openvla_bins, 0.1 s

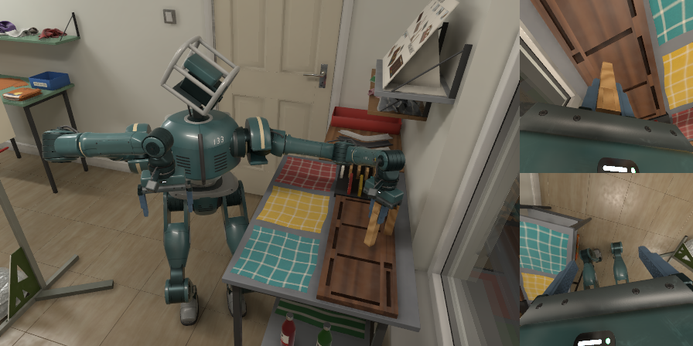R -257 102 984, -2 85 52, -98 8 -16, 110. L 375 142 1130, -4 86 51, -57 -44 69, 26. Base. Camera 1629, 2 -85 -52

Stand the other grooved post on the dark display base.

128 128 128 128 128 128 255 130 132 123 128 115 120 0 128 128 128
